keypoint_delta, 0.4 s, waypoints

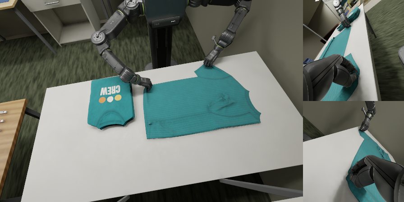R -98 802 513, 0 100 0, 99 0 15, 0, tips 15 41 100, 18 51 105, 4 47 104, -10 45 102, -23 47 91. L 338 803 687, 0 100 -1, 77 0 64, 0, tips 12 -41 100, 18 -49 105, 3 -47 104, -10 -45 102, -23 -47 92. Base. Camera 815, -7 89 45, 100 8 0

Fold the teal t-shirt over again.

R504503499498501500498501500t503525483i498477489m500491496r500498500l500499500 L498503497500499500500499500t505476483i498522490m501509496r500501500l500502500 B500500500
